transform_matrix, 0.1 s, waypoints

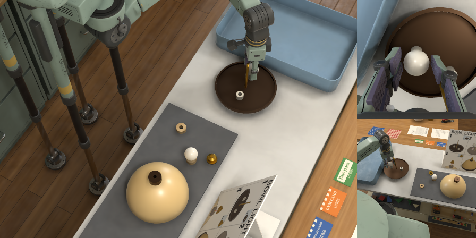R 660 152 896, 0 0 -100, 53 -85 0, 47. Camera 1048 -917 2452, -28 44 -86, 87 49 -4
matrix: 0.849 0.528 -0.001 0.660 0.528 -0.849 0.000 0.152 -0.001 0.000 -1.000 0.896; gripper: 0.047

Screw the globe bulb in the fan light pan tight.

matrix: 0.432 0.902 0.000 0.660 0.902 -0.432 -0.001 0.152 -0.001 0.000 -1.000 0.896
